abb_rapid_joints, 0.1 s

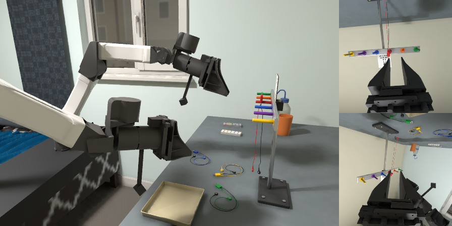R joints 38 43 83 -27 90 -3, 586 112 171, 78 61 -17, -62 78 -5, 24. L joints -5 34 61 14 76 -4, 688 316 296, 93 -16 -32, 17 99 -2, 30. Camera 670 -456 446, -21 94 -28, 98 21 -2
T_ROB_R: MoveAbsJ [38.4,43.5,82.8,-26.8,90.4,-2.6], vmax, fine, tool0;
T_ROB_R: g_MoveTo 24.0;
T_ROB_L: MoveAbsJ [-5.0,33.7,61.4,14.3,75.8,-3.8], vmax, fine, tool0;
T_ROB_L: g_MoveTo 30.1;

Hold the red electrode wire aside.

T_ROB_R: g_MoveTo 23.6;
T_ROB_L: MoveAbsJ [-5.0,33.7,60.3,14.3,75.8,-3.8], vmax, fine, tool0;
T_ROB_L: g_MoveTo 30.0;
